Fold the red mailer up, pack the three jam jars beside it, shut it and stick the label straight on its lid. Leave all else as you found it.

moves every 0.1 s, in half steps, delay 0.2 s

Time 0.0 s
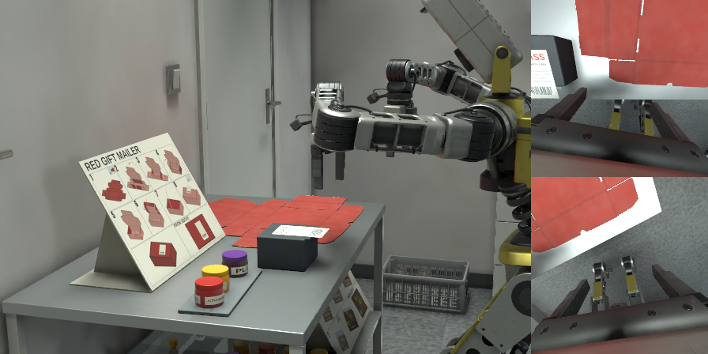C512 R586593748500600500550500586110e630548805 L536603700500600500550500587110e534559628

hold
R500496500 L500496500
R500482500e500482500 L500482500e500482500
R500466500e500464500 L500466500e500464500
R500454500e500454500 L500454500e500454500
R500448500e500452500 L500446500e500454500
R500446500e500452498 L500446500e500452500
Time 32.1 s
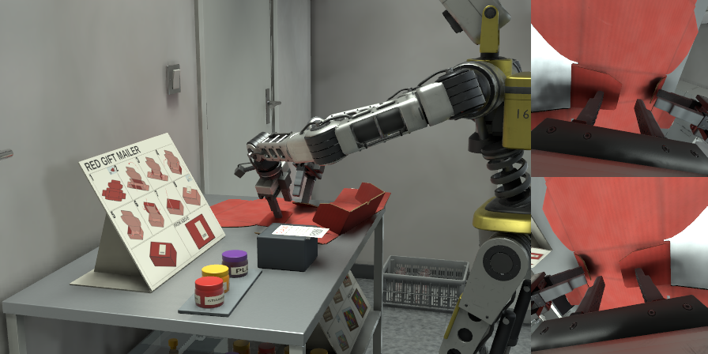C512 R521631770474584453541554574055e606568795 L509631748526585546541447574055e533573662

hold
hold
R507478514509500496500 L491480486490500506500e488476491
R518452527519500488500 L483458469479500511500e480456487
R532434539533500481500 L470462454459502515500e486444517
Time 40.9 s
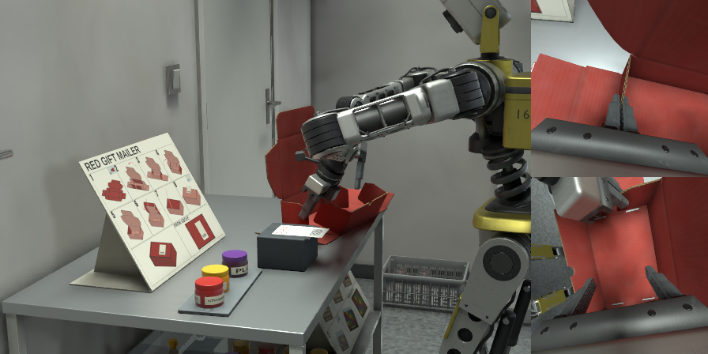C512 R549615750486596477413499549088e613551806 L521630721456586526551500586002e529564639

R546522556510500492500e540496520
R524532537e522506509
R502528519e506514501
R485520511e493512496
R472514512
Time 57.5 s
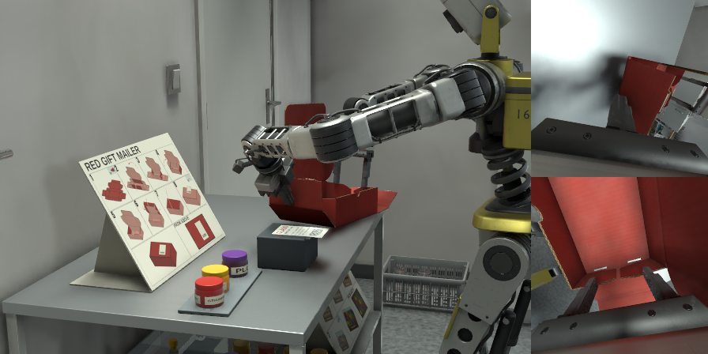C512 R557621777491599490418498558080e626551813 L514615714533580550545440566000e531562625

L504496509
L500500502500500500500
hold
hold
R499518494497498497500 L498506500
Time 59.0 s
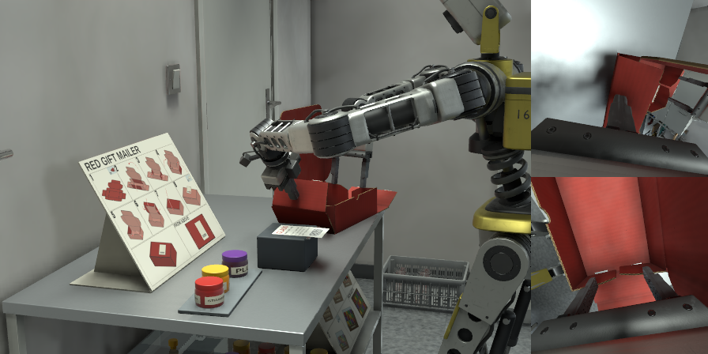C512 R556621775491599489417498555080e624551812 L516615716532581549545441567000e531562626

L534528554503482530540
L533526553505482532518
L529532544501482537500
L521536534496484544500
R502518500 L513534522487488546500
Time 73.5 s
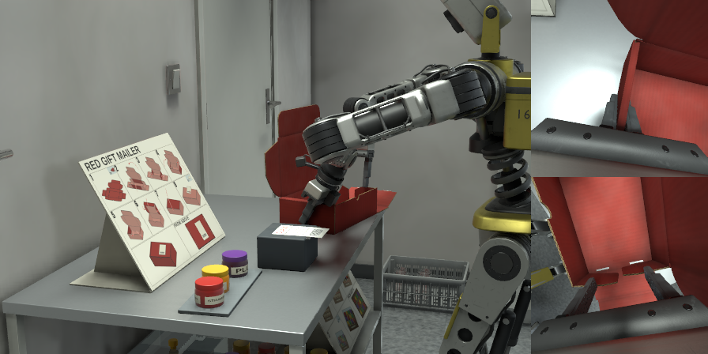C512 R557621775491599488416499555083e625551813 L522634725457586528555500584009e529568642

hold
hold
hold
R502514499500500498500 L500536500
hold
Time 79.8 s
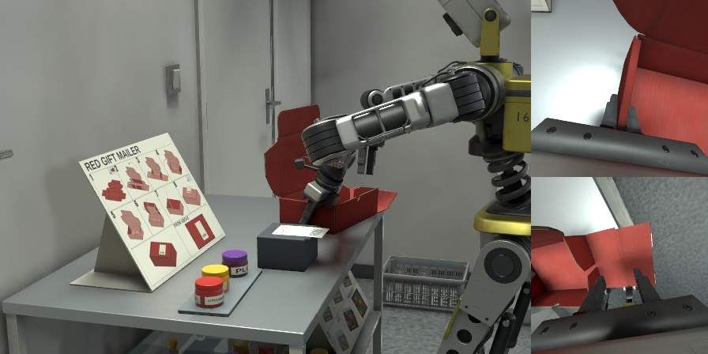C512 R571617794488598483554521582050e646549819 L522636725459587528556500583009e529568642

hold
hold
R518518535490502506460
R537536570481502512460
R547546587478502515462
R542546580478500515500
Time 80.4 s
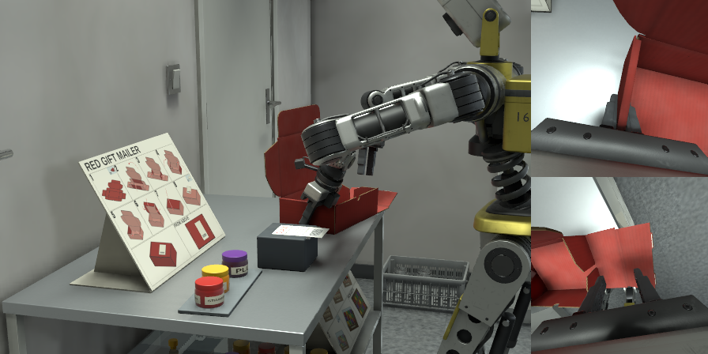C512 R572618796487597480554524581038e649550819 L522636725459587528556500583009e529568643

R528554554478500513500
R512564528480500514500
R501572504483500512500
R492570490485500511500
R475544465487500509500e476524496
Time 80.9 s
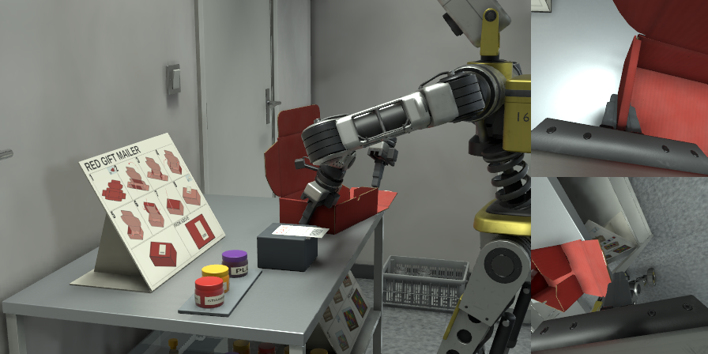C512 R581633813474588461549547573000e660557818 L522635725459587528556500583009e529568642

R460512443490500508500e476510498
R457482438488500507500
R464462446486500509500
R474446463490500508500
R483436475495500503500
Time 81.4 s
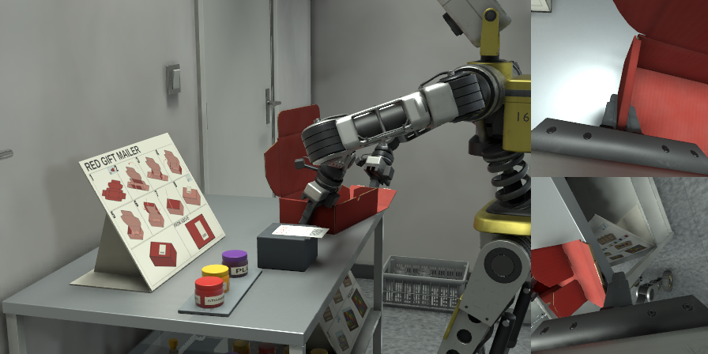C512 R574641803467580450545560567000e654563817 L522636725459587528556500583009e529568643

R485428478
R481428475
R477434468503500497500
R472444460507500496500e481474504
R471458458507500496500e475478502
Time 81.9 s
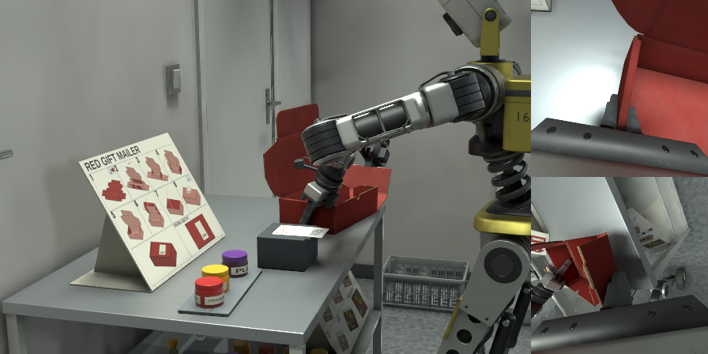C512 R568622794464577447543564564000e656557818 L522636725460587528556499583009e529568642

R474472463505500495500e469484501
R483486477503500497500
hold
R498500500
hold
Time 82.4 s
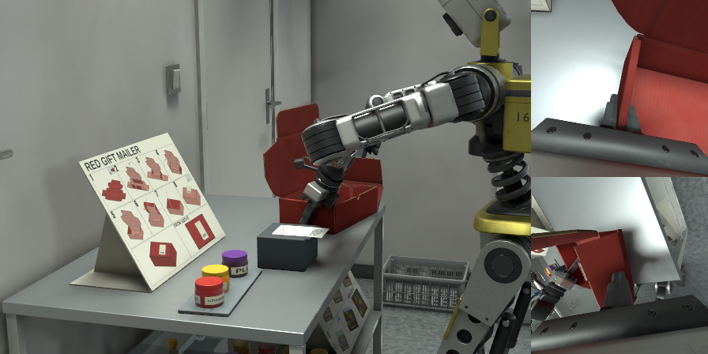C512 R562613786467581451545559567000e650553819 L522636725459587528556499583009e529568642

hold
R489520485509504504540
R478536470519510507540
R471534456524516512540
R467528451527518517517
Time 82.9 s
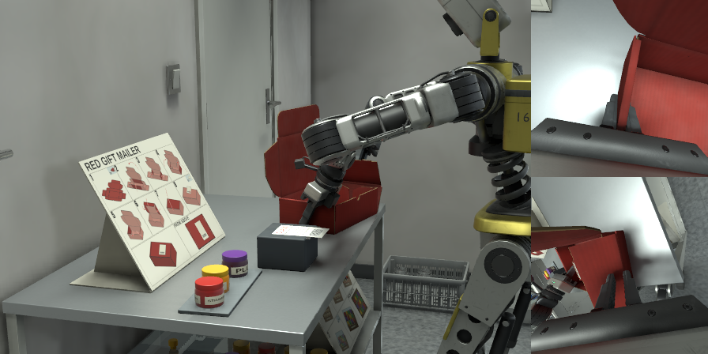C512 R561616784464582456546556569031e650553819 L522636725459587527555500583009e529568642

R472528454531518516500e456496494
R478534464534516514500e452500493
R482532471541512510500
R489530485549510501500
R495528495551508492500
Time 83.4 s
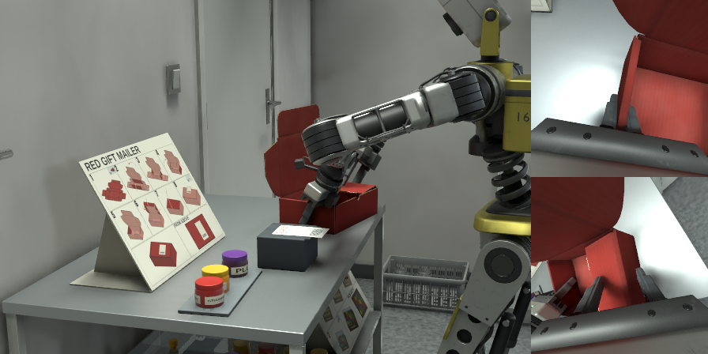C512 R554623773448585486550543575058e641553818 L522636725459587527555500583009e529568643

R496534499551504485500
R499534504539502483500
R502530509524502485500
R507524512513500491500
R509520513
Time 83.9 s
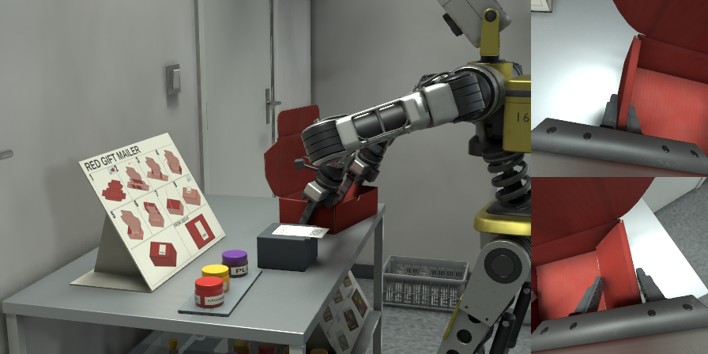C512 R553630772456586525556505583058e622557810 L522636725459587527555500583009e529568643

R507514512
hold
R500502502
hold
R500500502500500500460
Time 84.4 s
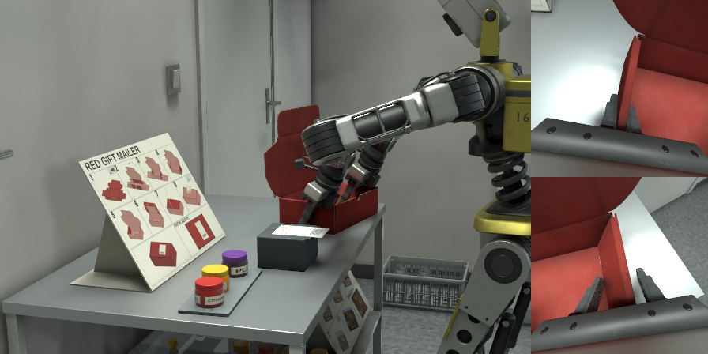C512 R555634774458587527556500583058e621559810 L522636725459587527556500583009e529568643

R502500507500500500460e501490502
R507500514500500500460
R507500514500500500490
R506506510502502499490
R502512507505502497490
R502524507503500497490
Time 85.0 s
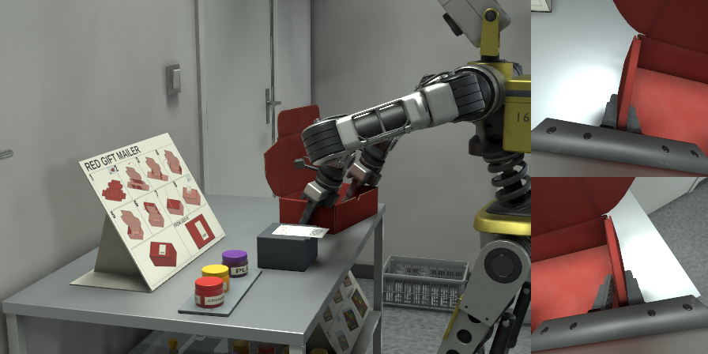C512 R555633775457587526555502583021e623557811 L522636726459587528556500583009e529568643

R501532504503500497492
R501538502
R499536498
R499536498499500498500
R499534498499500498497
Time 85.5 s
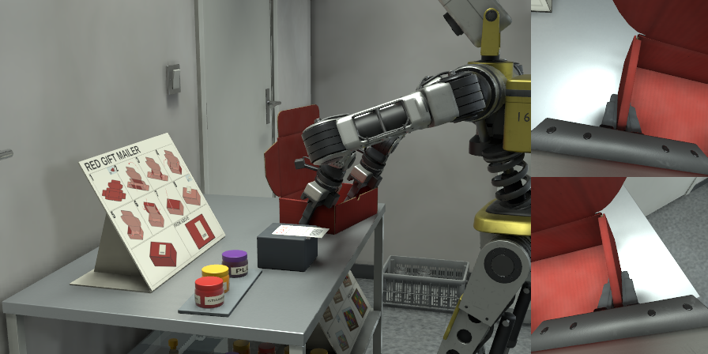C512 R556635776458586529556500583010e622559811 L522636725459587527555500583009e529568643

R498534500498500500505
hold
hold
hold
hold
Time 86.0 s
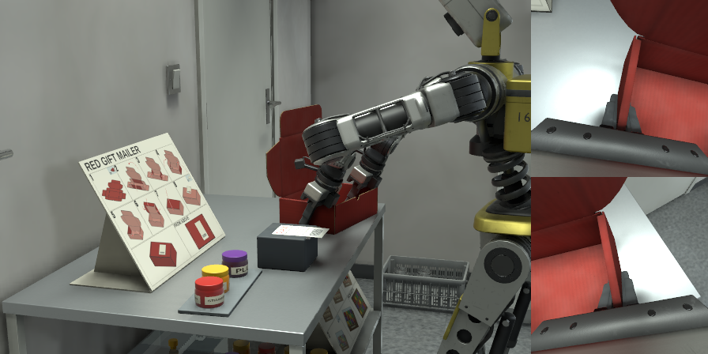C512 R556635776459587528556500583009e622559810 L522636725459587527555500583009e529568643

hold
hold
R496532499500500500523 L498512500501500502523
R496532501
R496530507514500495500
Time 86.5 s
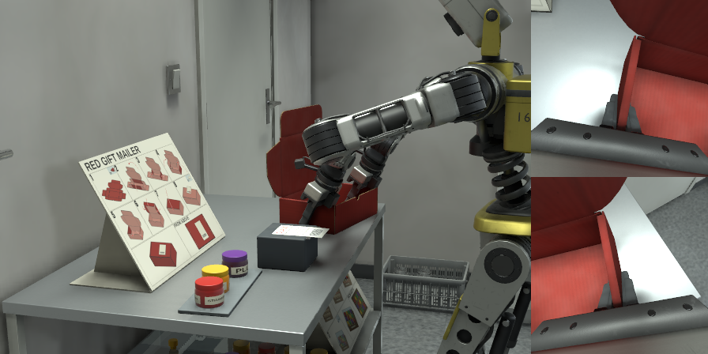C512 R556636776459587528556500583024e622559810 L522635725459587527555500583009e529568643

R499528512523500489500
R498528510520500493500
hold
hold
R493526502503502503500
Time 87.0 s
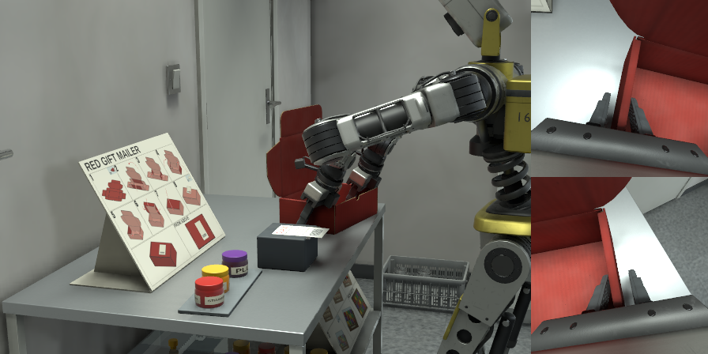C512 R557636777465587534554489584032e619559809 L522635726459587528555500583032e529568643

R490518500494502509500
R489510495486504515500e519506509
R490508500490504514500
R491508502
hold
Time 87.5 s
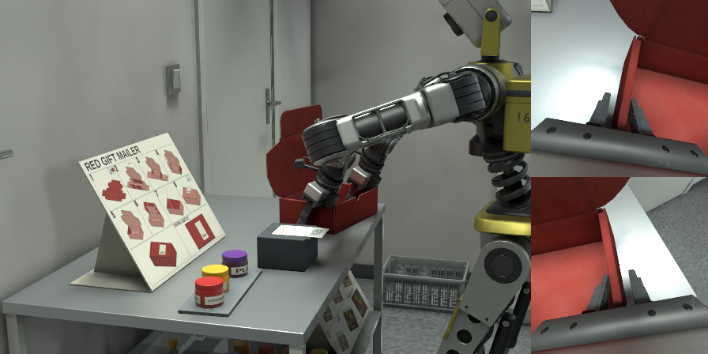C512 R556636776461588528555498584032e622559810 L522635726459587528555500583032e529568642

hold
R495482503504500501518 L498484500500500502540
R497450503502500500500 L499454498498500500500
R507418498496500493500 L504418493496502493500
R519406496488496483500e521438515 L511406482487506485500
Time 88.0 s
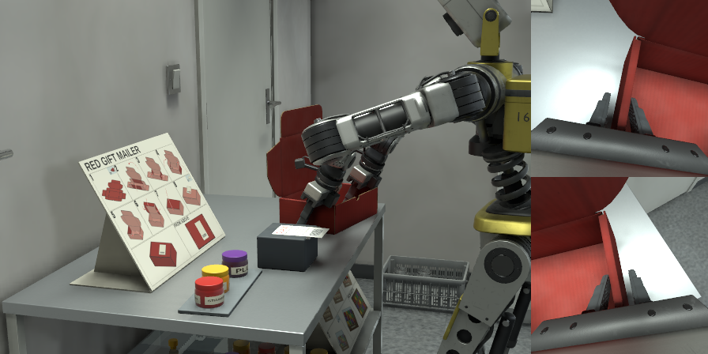C512 R555633776459587527555500584032e623556811 L521633725459587527555500583058e528566642

R523420514485474478500e546438523 L500428465478524482500
R527442533485450478500 L488458448471546485500
R525454543485436486500 L480472438468558486500
R520460546486434497500 L478476431470558487500
R517468547488432505500 L466486420478554491500
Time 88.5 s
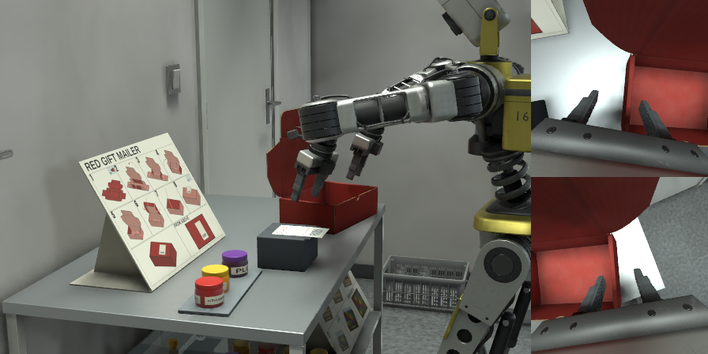C512 R561613781469595508533502594050e638543817 L521615716475595518574506567072e527553634

R515474549488432514500 L454496409487552495500
R515478549488432518500 L452502402491550496500
R515478549488434518500 L452502402491550496500
R509478547489436520500 L450504402491548496500
R500474543488438524500 L450504400490548498500e530486443
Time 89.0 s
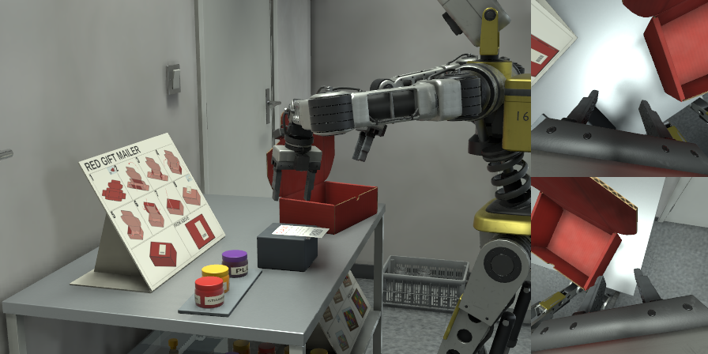C512 R565605792465592480477513597050e654544819 L511612695488599511596508528072e531550619

R484468539488446532500 L450502400490550498500
R469464534487454538500 L450500402490550498500
R463462534484458539500e465510500 L450502402491550496500
R464464530485462537500 L450502400491550496500
R477476519492476525500 L448502399491550496500
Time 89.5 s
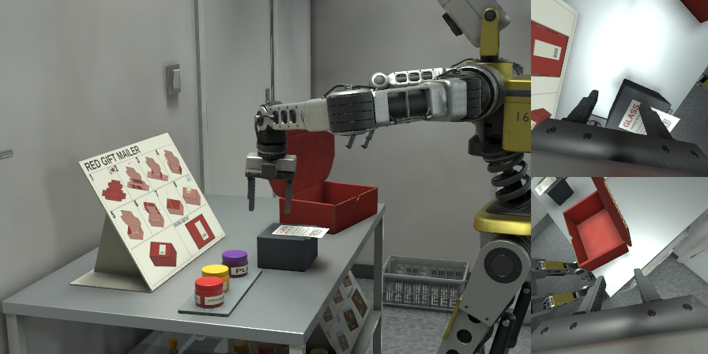C512 R563597804461578451429510570050e655548819 L498612669495600507598506482072e539548605

L451502404490546498500
L459508420494528499500
L467516439498512500500
L471522448
L476520453500500502500
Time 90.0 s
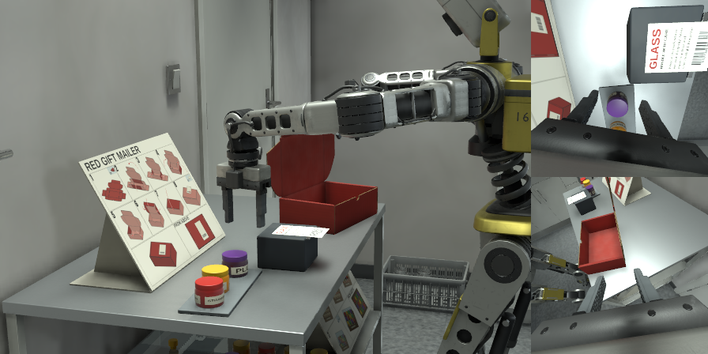C512 R558592808459567438417500555050e649550819 L485613643501600500584500445072e542548601

R500500500 L485512470
L495504488
hold
hold
hold
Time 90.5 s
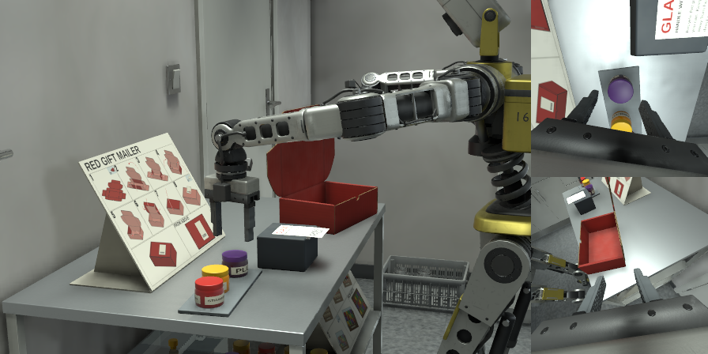C512 R558592808459567438417500556050e649550819 L480617634500600501583500444072e543550600

hold
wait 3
R502500500 L500530498500500500512
L501560494
R500500500 L501572494e491512510
L500564498
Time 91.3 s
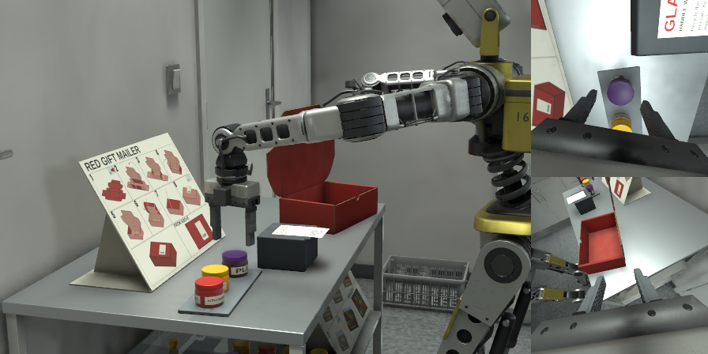C512 R559592808459567438417500556050e649550819 L480622633500600500583500444084e542550601

L500544502
L502528500
L500514500
hold
hold
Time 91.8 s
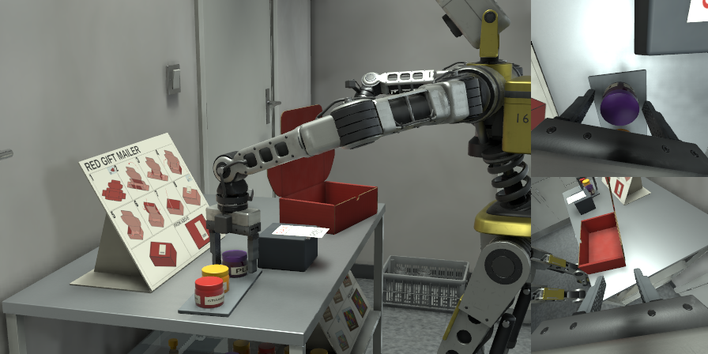C512 R559592808459567438417500556050e650550819 L480634633500600500583500444084e541553603

hold
L500498500500500500460
L500498500500500500460
L500500500500500500460
L500500500500500500490
L500488500500500500490
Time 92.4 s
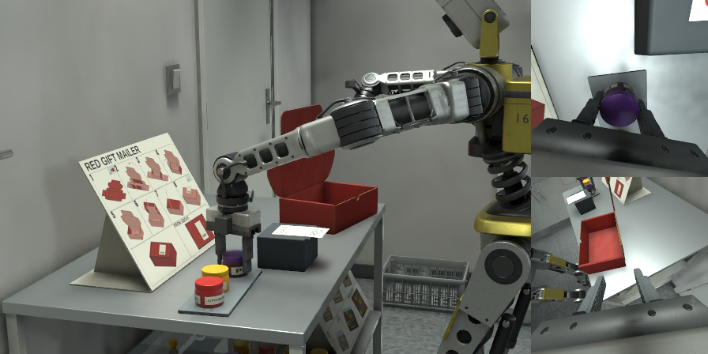C512 R559592808459567438417500556050e650550819 L480634633500600500583500444054e541554603

L500466500500500500490
L503438505
L505418512
L514414526
L526420547
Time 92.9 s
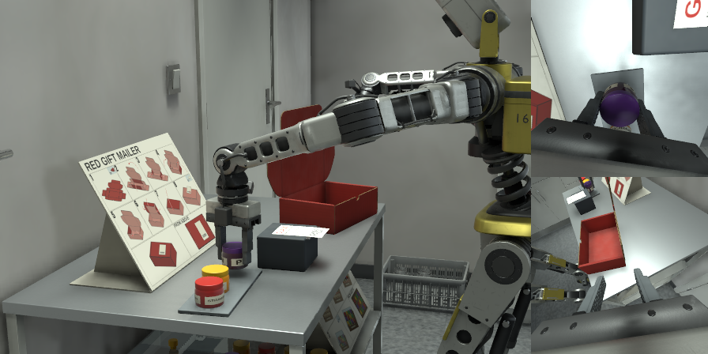C512 R559592808459567438417500556050e650550819 L480625634500600500583500444054e543550601

L537438567
L546462583
L551484595e483490519
L553496597
L555500597
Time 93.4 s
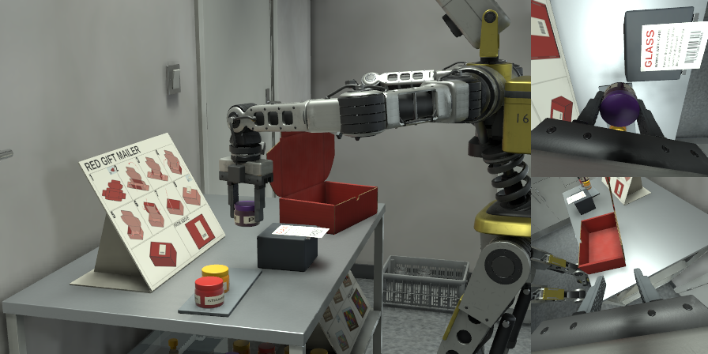C512 R559592808459567438417500556050e649550819 L488609647500600500583500444054e543548600

L555500596
L553498597
L555500597e467496554
L555502597
L553500597
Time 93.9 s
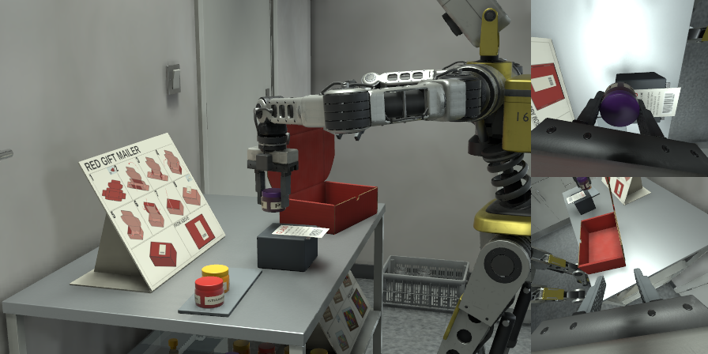C512 R559592808459567438417500556050e649550819 L504609676500600500583500444054e534547613

L553502597
L553504597
L553504597
L553504597e483498588
L553504597
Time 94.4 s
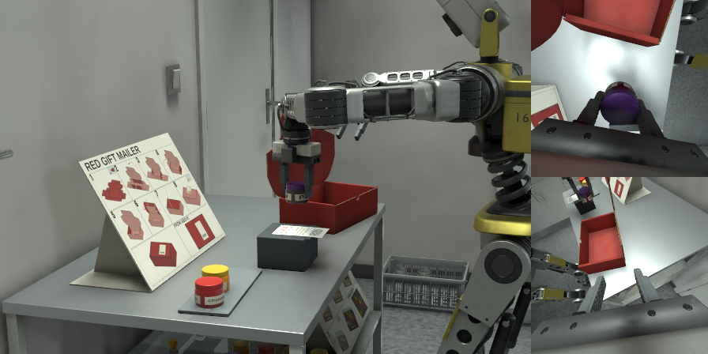C512 R559592808459567438417500556050e649550819 L518610700500600500583500444054e528548629

L553502597
L553504595
L553504597
L553504597
L553502597e525502601
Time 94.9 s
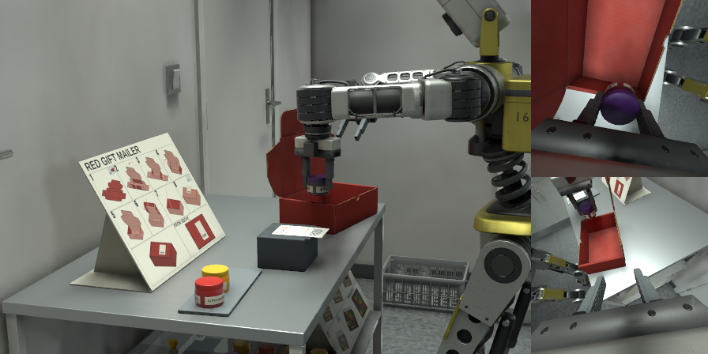C512 R559592808459567438417500556050e649550819 L534611729500600500583500444054e527550660

L550504590e530498596
L546508581
L540510571
L537510560
L527510541
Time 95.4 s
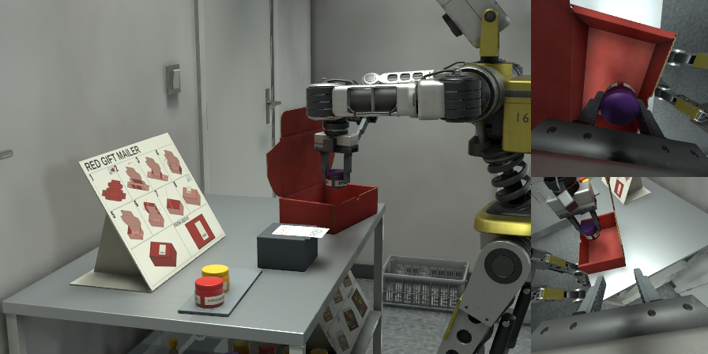C512 R559592808459567438417500556050e650550819 L547613753500600500583500444054e535551684

L512506519
hold
L500498498
hold
L500514500
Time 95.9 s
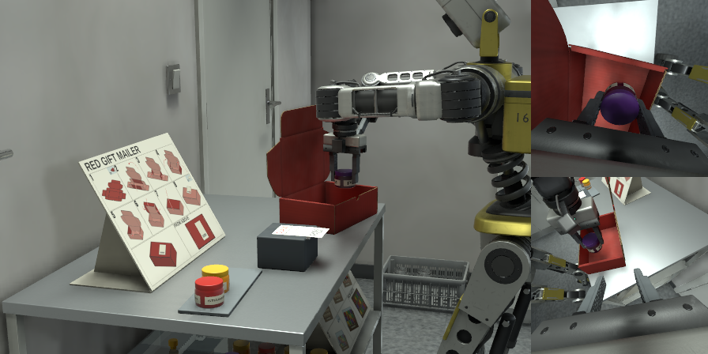C512 R559592808459567438417500556050e649550819 L552615760500600500583500444054e538553689

L500542502500498500500
L500566502
L500578502
L500568500e511530507
L500546500
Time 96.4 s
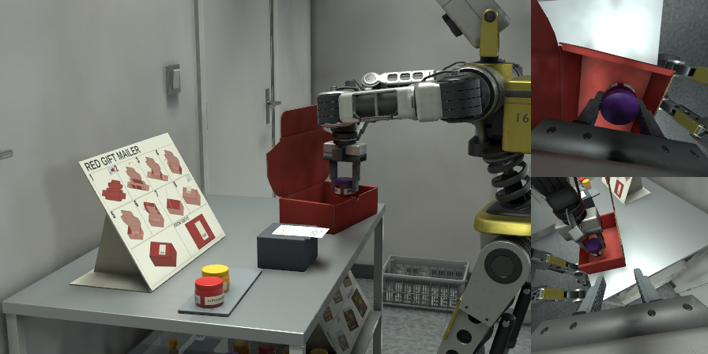C512 R559592808459567438417500556050e649550819 L552625760500600500584500445054e540560690

L500528500
L500520500
L500512500
hold
hold
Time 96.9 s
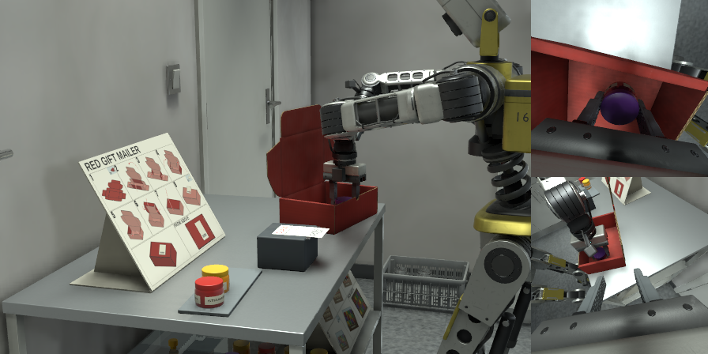C512 R559592808459567438417500556050e649550819 L552635760500600500584500445054e541563691

L500510500500500500518
hold
hold
L500498500
L500490500
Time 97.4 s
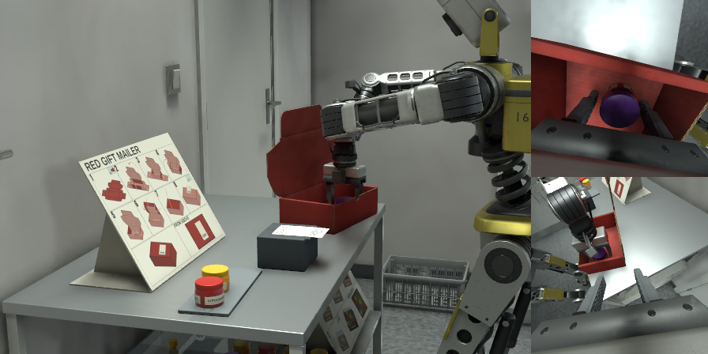C512 R559592808459567438417500556050e649550819 L552636760500600500584500445072e542564691

L498456500
L499418498
L491402486
L482408471e471446466
L462436444e462456444
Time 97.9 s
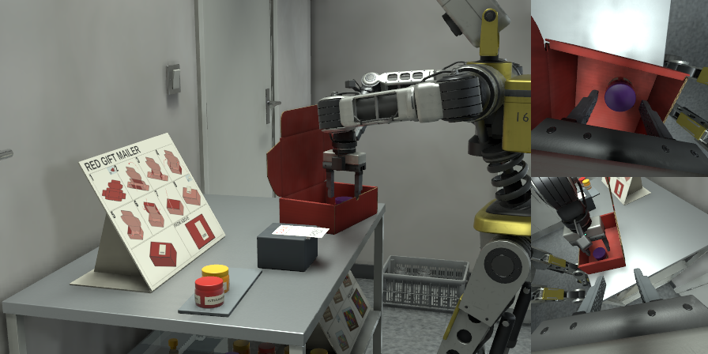C512 R559592808459567438417500556050e649550819 L551624760500600501584500445072e540559690

L449464420
L444486406
L447494403
L449500403
L449502403e483494399
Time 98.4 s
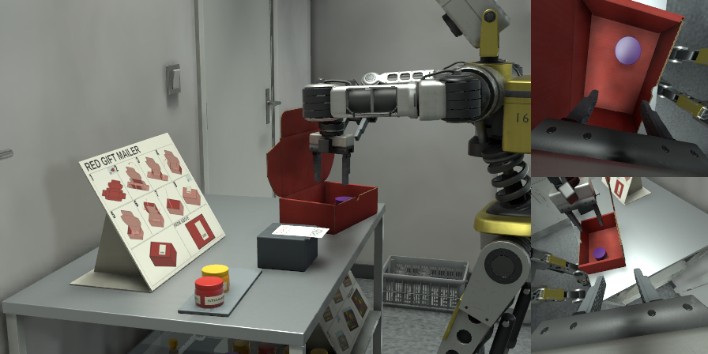C512 R559592808459567438417500556050e649550819 L540612741500600501584501445072e530550672

L448502401e490490403
L450500402
L450500402
L450500402
L450502402
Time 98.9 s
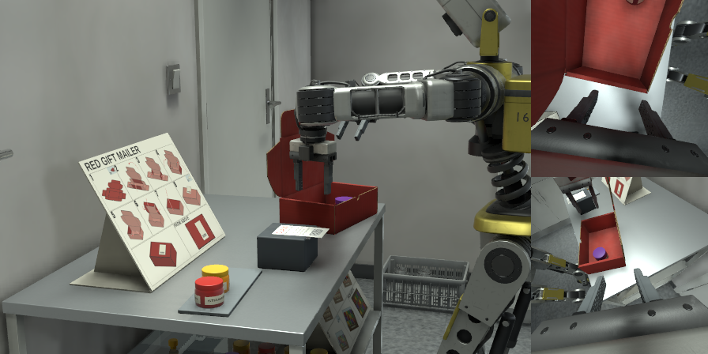C512 R559592808459567438417500556050e649550819 L524612712500600501584501445072e526549640

L450502402
L450502402e525490424
L450500402
L447500403
L450500402
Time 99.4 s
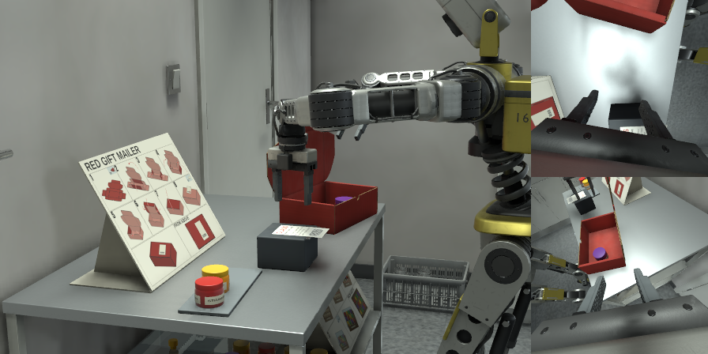C512 R559592808459567438417500556050e649550819 L512612688500600501583500445072e531548621

L450502402
L450500402
L450500402
L450502402e524494469
L449502403
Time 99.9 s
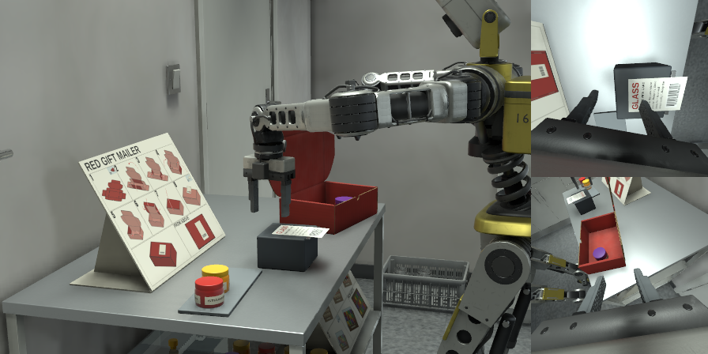C512 R559592808459567438417500556050e650550819 L498612661500600501583500445072e540548604

L447500403
L450502402
L450500402
L451502404
L454504409
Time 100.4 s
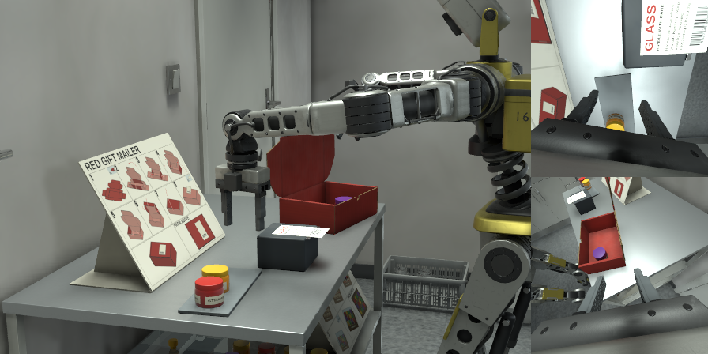C512 R559592808459567438417500556050e649550819 L483613632500600501584500445072e545548597

L462510427
L470516444
L473518450
L476518455
L486512474
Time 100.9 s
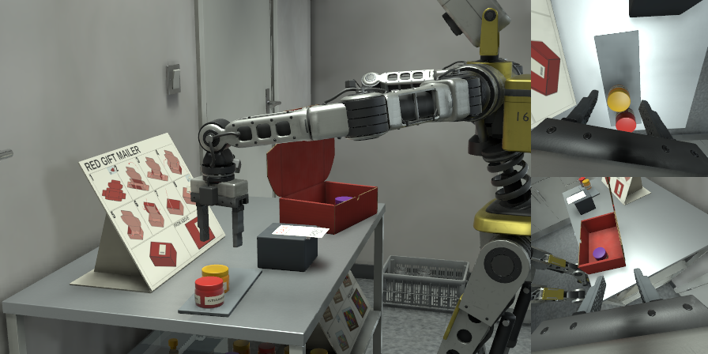C512 R559592808459567438417500556050e649550819 L473616613500600501584500445072e543550600

hold
L500500500
hold
L500506498500500500512
L501530496e495502505
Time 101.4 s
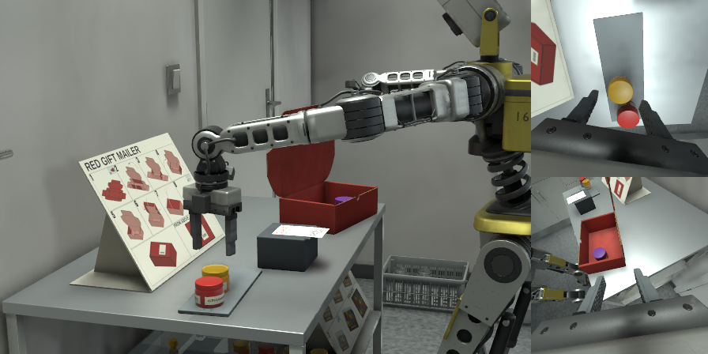C512 R559592808459567438417500556050e649550819 L471617609500600500584500445072e542550601

L499558494
L499568496
L500566498
L500546500
L500526502
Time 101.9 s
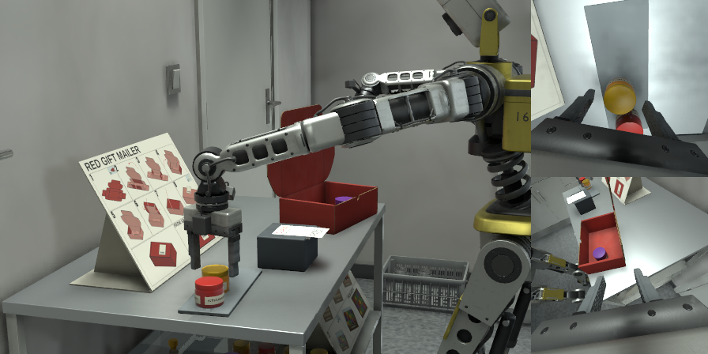C512 R559592808459567438417500556050e649550819 L471631608500600501584500445084e540554604

L500510500
L500504500
hold
hold
L500500500500500500460
L500500500500500500460
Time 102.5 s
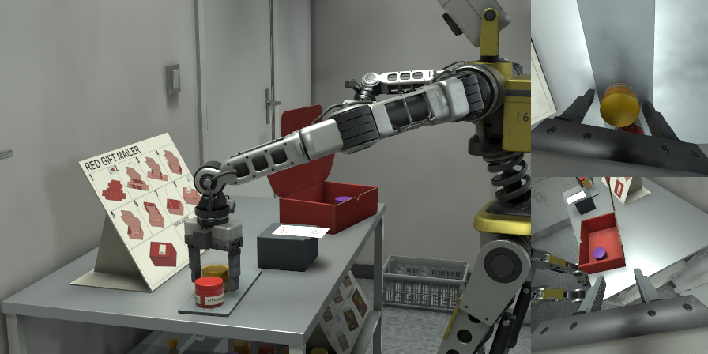C512 R559592808459567438417500556050e649550819 L471634608500600501583500445084e539556606

L500500500500500500460
L500500500500500500490
L500496500500500500490
L500476502500500500490
L501452504
L507430512
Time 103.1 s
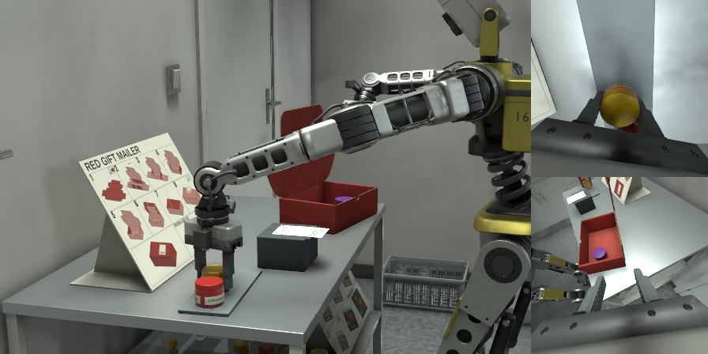C512 R559592808459567438417500556050e649550819 L471634608500600500583500445054e539556605

L512418526
L522420546
L533432568
L540450584
L544466593e504486493
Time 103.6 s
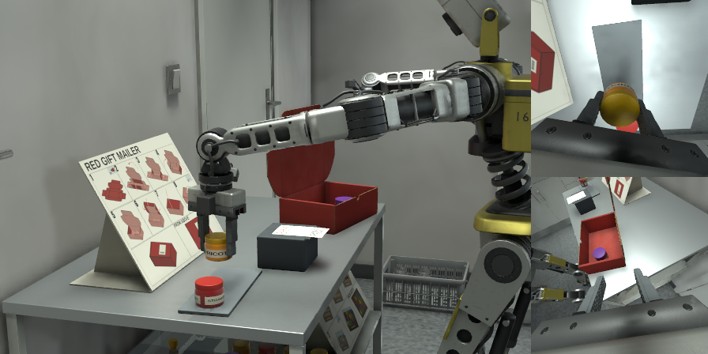C512 R559592808459567438417500556050e649550819 L475615616500600500584500445054e545549598

L547484598e496490501
L548496600e492496508
L549500602e486500515
L548500602e478498522
L548500600
